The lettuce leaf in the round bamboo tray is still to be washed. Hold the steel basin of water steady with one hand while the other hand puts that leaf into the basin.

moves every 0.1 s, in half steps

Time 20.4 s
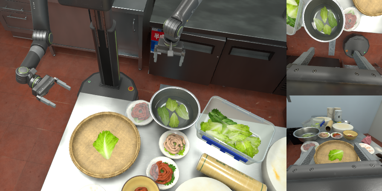C557 R410763421588522457459487410110e367759518 L535742458500600500402500519110e570664519

R497498503 L500496506500500500460
R503488500501502501500 L509504502500496506460
R514470494505504507500 L518514498501490511460
R522454487508504509500 L531524493502484518500
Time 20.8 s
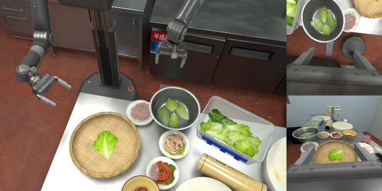C557 R412759420586525456458488410110e369759517 L537744457494600501401494514109e570664519

R529444486511504512500 L539532489503480524500
R533440484512506513500 L545538492503478524460
R533438481512508513500 L547542496501478523460
R533438481512508513500 L548544500498476523471
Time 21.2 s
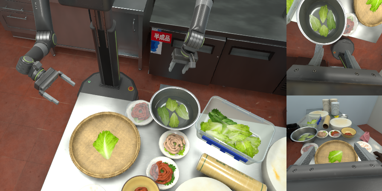C557 R420747415581538455455492411110e375754509 L547754454475597500403475498051e573676523

R533438481512506513500 L550544504498474523500
R536438481511506515500 L551546508497474521500
R537438479511506515500 L553550513495474520500
R540440479512506513500 L559552518494472519500
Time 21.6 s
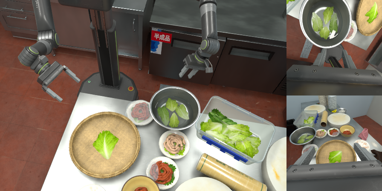C557 R428733410574550456451495413110e383745499 L559765455460591491411459479044e574687528

R540442479512508513500 L561556525494472519500
R541444478512508513500 L560558532494472516500
R543444476512506513500 L560558538494472513500
R541448478511506515500 L558558543494472510500
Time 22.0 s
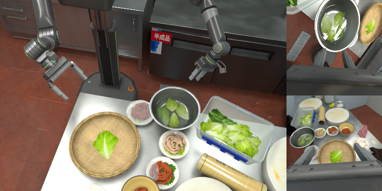C557 R437723405567561457448498415110e389731488 L572777460453586480422448465044e573698534

R540454479509506514500 L554556548495472509500
R536462481509506511500 L548550548495474506500
R532466483508506509500 L541544547496478504500
R529472486506504508500 L532534542497482503500
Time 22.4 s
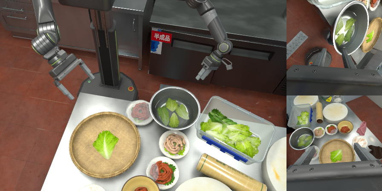C557 R446714399558570460444499417110e394717481 L584790471453581466434442452044e571707540

R525478487507502507500 L525528535496486502500
R515486492504502504500 L516518525497490500500
R504492498 L503506511500496500500
hold
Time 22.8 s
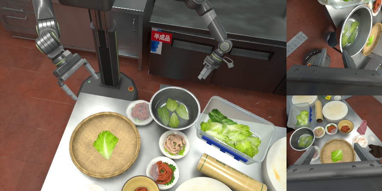C557 R450712397556573461443500418110e396709478 L588794475454581463437441449044e570710542

hold
L497496503
hold
R497496506 L499496504
R498496509 L497494506
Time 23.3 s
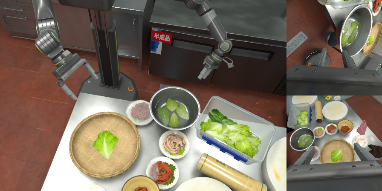C557 R449711397556573461443500418110e396710478 L588793475454581463437441449044e570710542

L495494506
hold
L497496503
hold
hold
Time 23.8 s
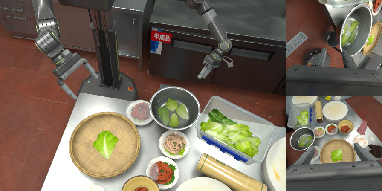C557 R449711398556573461443500418110e396710478 L587793475454581463437441449044e570710543

R497500503 L497500503
R496506504e501502499 L497504503e498516493
R496514504e501510499 L497512503e500522494
R499520504e503516497 L497518503e500528494
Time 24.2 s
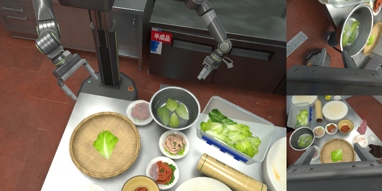C557 R449713398556573461443500418110e396712478 L587795475454581463437441449044e570712543

R499524504e503520497 L497524503e500534494
R499530504e503528497 L497530503e498542493
R497538503e501534499 L497538503e497548495
R497544503e503538500 L497542503e495554493
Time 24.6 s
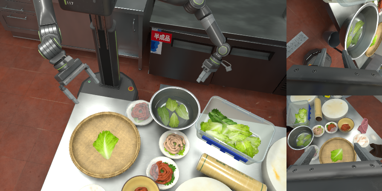C557 R449721398556573461443500418110e396719478 L587802475454581463437441449044e570719543

R497548503e504540501 L497548503e492558491
R499542504e503536500 L497542503e495554490
R499536504e501534499 L497536503e498546493
R496538504e501534499 L497534503e500546494
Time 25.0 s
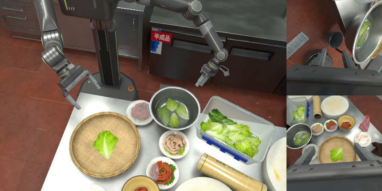C557 R449730398556573461443500418110e396728478 L587811475454581463437441449044e570729542

R496540504e501534499 L497536503e498548493
R497536503e501532499 L497534503e498544493
R499536504e503532497 L497536503e498546493
R499534504e503532497 L499534501e498546493
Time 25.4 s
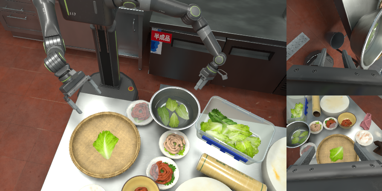C557 R449739398556573461443500418110e396737478 L587821475454581463437441449044e570738542

R497536503e501532499 L499536501e498546493
R497536503e501532499 L497536503e497546495
R497534503e501530499 L497532503e498542496
R499532504e503530497 L497532503e500540494
